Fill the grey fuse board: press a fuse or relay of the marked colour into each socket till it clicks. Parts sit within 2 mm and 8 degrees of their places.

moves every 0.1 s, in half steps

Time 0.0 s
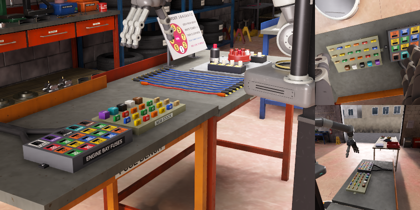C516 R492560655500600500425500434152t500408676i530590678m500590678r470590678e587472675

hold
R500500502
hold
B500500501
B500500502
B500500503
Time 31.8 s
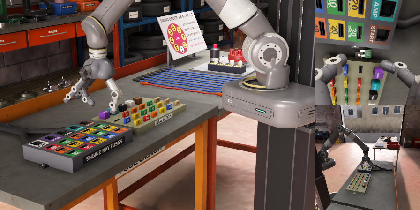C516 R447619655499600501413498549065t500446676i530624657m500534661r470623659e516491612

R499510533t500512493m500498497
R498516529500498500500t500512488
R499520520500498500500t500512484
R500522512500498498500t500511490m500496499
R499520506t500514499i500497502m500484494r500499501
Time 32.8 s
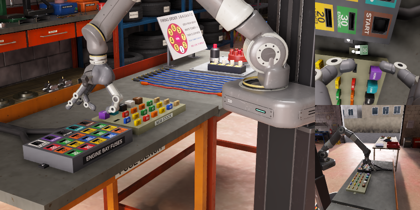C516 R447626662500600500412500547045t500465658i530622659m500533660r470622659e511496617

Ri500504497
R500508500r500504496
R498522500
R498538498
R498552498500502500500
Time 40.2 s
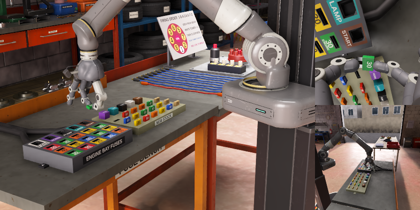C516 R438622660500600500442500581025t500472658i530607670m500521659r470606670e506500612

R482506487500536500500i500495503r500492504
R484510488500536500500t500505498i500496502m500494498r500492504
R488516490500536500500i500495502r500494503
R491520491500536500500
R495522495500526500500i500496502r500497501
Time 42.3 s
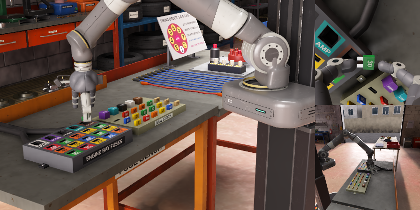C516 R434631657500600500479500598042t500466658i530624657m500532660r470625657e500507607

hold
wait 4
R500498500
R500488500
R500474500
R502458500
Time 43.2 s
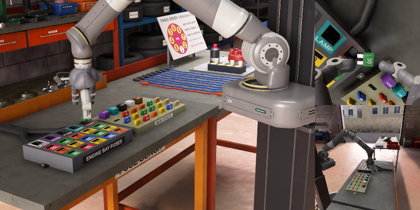C516 R434627657500600500479499598043t500466658i530625657m500532660r470624658e501506606

R500448500
R500452500
R500464500
R500482500
R500494500
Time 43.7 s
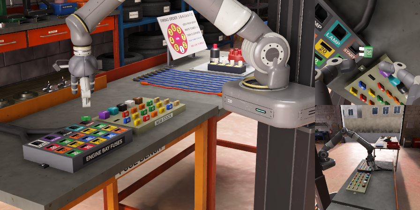C516 R434617657499600500479499598043t500466658i530625657m500532660r470624658e505501606

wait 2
Rt500498503m500502503
Rt500487512m500514512
Rt500464520m500536519
Rt500451517m500545516
Rt500458508m500539507
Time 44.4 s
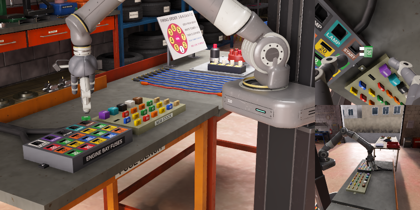C516 R434617657500600500479500598103t500437677i530625657m500564679r470624658e505501606

Rt500475501m500526500
Rt500485497m500513498
hold
hold
R500500500498484502500t500507499m500492500
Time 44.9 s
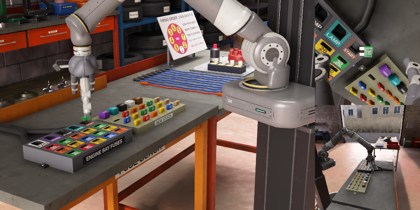C516 R434617657500600500479500598152t500408676i530625657m500590678r470624658e505501606

R500500502497468505500t500512500m500488500
R501500504499464506500m500488500
R500502502499464506500t500509499m500490499
R498502502497462505500t500508499m500489499
R501502504497462505500t500507500m500489500
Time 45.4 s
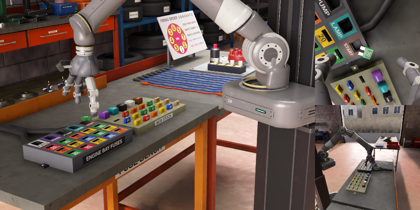C516 R434618657495600497448500585127t500422676i530625657m500573678r470624658e508498612

R501502504497464505500t500507500m500488500
R501502504495464505500t500507499m500487500
R499502504495464505500t500507499m500488500
R499502504495464505500t500508499m500488500
R498502502494464503500t500508500m500488500
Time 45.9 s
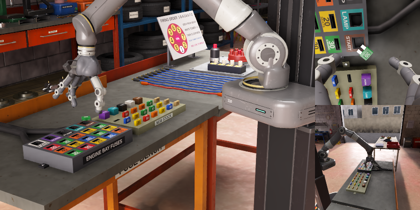C516 R434618658493599491421500561100t500432676i530625657m500555678r470624658e509497619

R499502504494464503500t500509500m500488500
R499504506494464503500t500510500m500488500
R499502504494464503500t500510500m500488500
R498502502494464503500t500510500m500488500
R499502504494464501500t500510500m500488500
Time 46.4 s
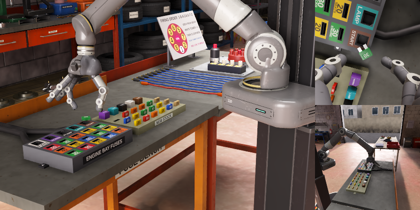C516 R433619659495598483404500529070t500444676i530625657m500538678r470624658e509499627

R499504504494464501500t500512500m500495500
R499504504494464501500t500512500m500495500
R498502502494464501500t500512500
R498502502494464499500t500512500
R498500502494464499500t500512500
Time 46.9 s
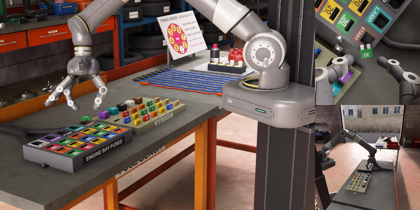C516 R433620660502597477400500493046t500460676i530625657m500530678r470624658e507504634

R498502500494468499500t500508498i500498501m500486496r500499500
R500510502496480499500t500502500i500499500m500499500r500501499
R500522500t500507499i500499501m500491498r500501499
R500534500t500502501i500502499m500507502
R500540500m500505501r500504496
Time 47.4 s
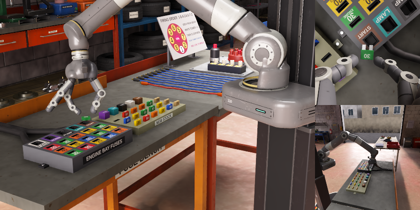C516 R433624660506596475403500477030t500470675i530625657m500523677r470622660e504509637

R502532500
R502516500
Ri500501499r500504496
hold
hold
Rt500505500m500496500r500503497
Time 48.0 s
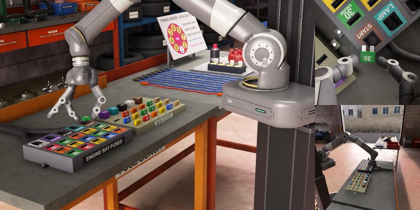C516 R433629660506597475403500477036t500469676i530623658m500529678r470622660e503511638

hold
Rt500505500m500496500
Rt500505500m500496500
Rt500505500m500496500
Rt500502499i500501499m500497499
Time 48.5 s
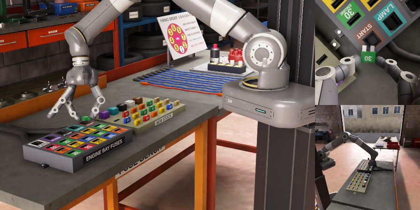C516 R433629660506597475403500477027t500474676i530623658m500525678r470621661e503511638

Rt500505498i500498501m500491497r500501499
Rt500508497i500494505m500485495r500496503
R500498500t500509497i500492507r500493506
R500492500t500510497i500493505m500485495r500493506
R500482500i500494504r500495504
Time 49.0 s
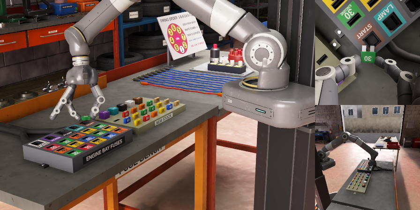C516 R433628660506597475403500478025t500475676i530614666m500524678r470614666e503510638

R500474500i500495503r500495503
R500476500i500493504
Ri500493505r500498501
R500498500i500492504r500495503
Rr500494504
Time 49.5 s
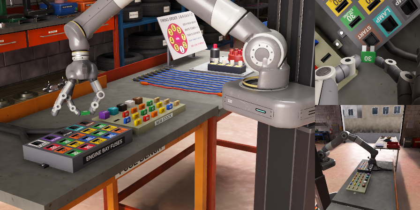C516 R433624660506597475403500478025t500475676i530604672m500524678r470607670e505508637

Ri500500499
R500496498504496501500i500497501
R499488496515486504500i500494503r500499500
R496480488521480507500
R489472480524478508500
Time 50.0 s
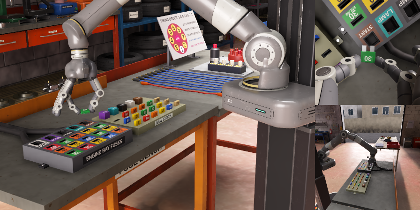C516 R432622659505599484405500469025t500475676i530597675m500524678r470602674e506505632

R477476467524478508500r500498501
R466486453522478509500r500496502
R461496443522478511500
R457498444522478511500
R458500442520478513500
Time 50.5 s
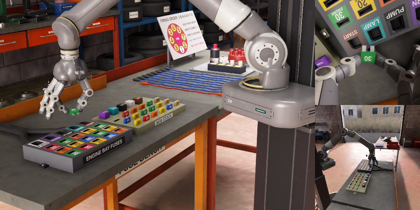C516 R423618647497600506414500449025t500475676i530595676m500524678r470599675e507500618

R458500442520478513500r500498501
R459500444520478513500
R459502444519478515500e501500441
R461502443517478518500
R461500443517478518500
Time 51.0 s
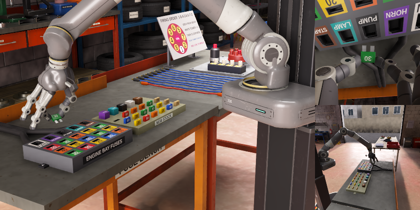C516 R411618632480596521426500432025t500475676i530595676m500524678r470597676e507499603

R461500443517478518500
R459500444517478518500
R461506447515478518500
R468518454513478520500
R477530467511484517500
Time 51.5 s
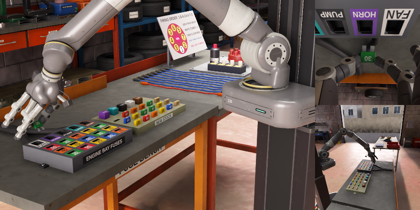C516 R400620617460587528443500418025t500475676i530595676m500524678r470597676e507502589

R487534484505492507500
R495528497
R500516502
R502506500
hold
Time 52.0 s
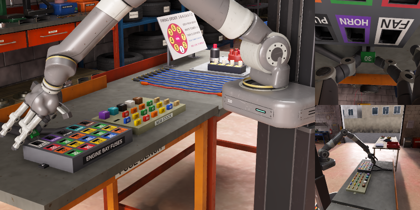C516 R398626615456585529445500416025t500475676i530595676m500524678r470597676e505506585

hold
hold
R506500497
R509500494
R507496495494500491500
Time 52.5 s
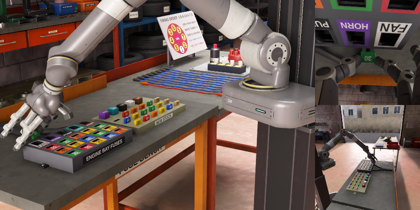C516 R399626614457585528446500416025t500475676i530595676m500524678r470597676e506505584

R506492497487500480500
R504490499484500476500
R506490497484500474500
R505492493482500475500
R504494497482500475500
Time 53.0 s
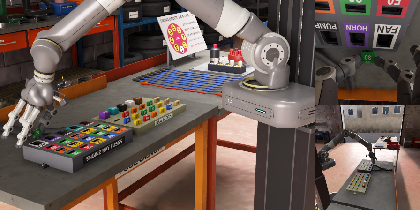C516 R401624613477596515446500416025t500475676i530595676m500524678r470597676e502506600

R506496499484500476500
R507498495484500476500
R505498495484502474500
R504498499484502476500
R502490500490500485500
